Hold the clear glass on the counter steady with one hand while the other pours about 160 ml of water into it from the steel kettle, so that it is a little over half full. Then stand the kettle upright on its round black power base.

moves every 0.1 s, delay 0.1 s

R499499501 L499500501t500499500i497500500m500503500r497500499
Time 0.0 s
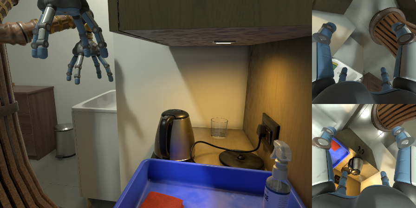C513 R437495410500600500519500598196t500390679i609500679m500609679r391500679e399416314 L420525508500600500480500402195t500610679i610500679m500390679r390500679e342480445

Lt500494501i491500502m500509502r485500492
Lt500469508i480500505m500520505r484500492
Lt500469508i480500505m500520505r485500492
Lt500469505i480500504m500520504r486500491
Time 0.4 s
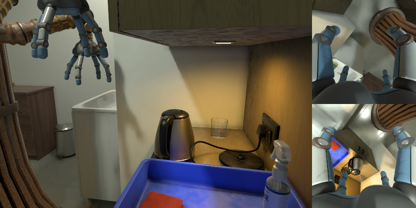C513 R437495409500600500519500598196t500390679i609500679m500609679r391500679e399416314 L420525508500600500481500402166t500590685i596500682m500404682r376500672e342480445

Lt500478501i480500502m500520502r488500491
Lt500484499i480500501m500520501r489500491
Lt500488498i480500500m500520500r493500495
Lt500490498i480500499m500520499
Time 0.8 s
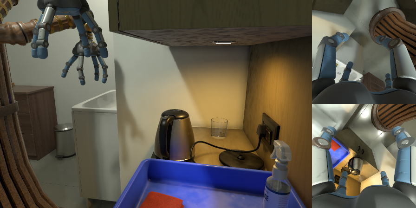C513 R437495409500600500519500598196t500390679i609500679m500609679r391500679e399416314 L420525508500600500481500402112t500561686i571500685m500429685r362500662e342480445

Lt500491497i481500498m500519498
Lt500491496i481500497m500519497
Lt500490495i481500496m500519496
Lt500492496i485500496m500519495
